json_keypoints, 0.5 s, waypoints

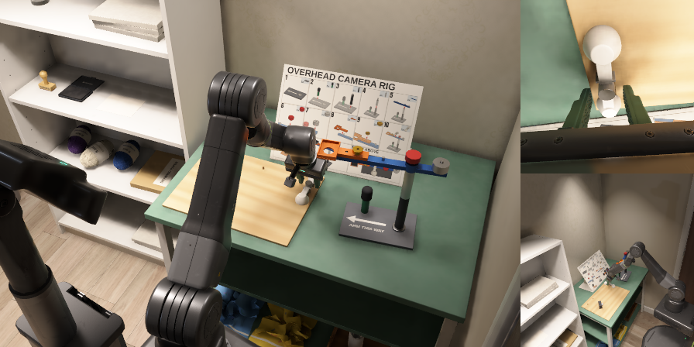R 698 83 39, 34 5 -94, -14 99 0, 40. Camera -343 -483 1143, 60 43 -67, 56 -83 -3
{"arm": {"points": [657.8, 76.6, 151.3, 702.8, 52.8, 38.5, 694.0, 112.3, 38.5]}}

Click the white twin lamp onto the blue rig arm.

{"arm": {"points": [658.0, 77.2, 149.7, 699.8, 72.9, 36.8, 697.0, 92.9, 36.8]}}
